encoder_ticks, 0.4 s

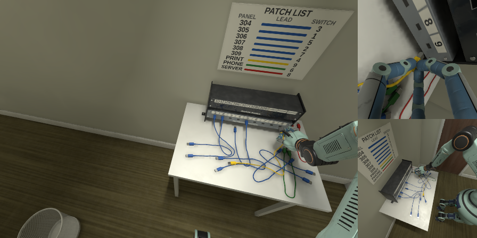R joints 26 44 110 -40 -36 80, 578 -208 89, 76 0 -64, 32 -87 38, 4, tips 0 -10 146, 6 4 143, -10 9 146. Torso joints 266. Base. Camera 47 226 758, 61 13 -79, 21 -98 0
2346,2544,3298,1589,1640,2959,4,0,-10,146,6,4,143,-10,9,146,266,0,0,2048

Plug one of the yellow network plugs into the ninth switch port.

2329,2567,3256,1606,1652,2960,0,0,-10,145,9,5,144,-7,4,144,266,0,0,2048
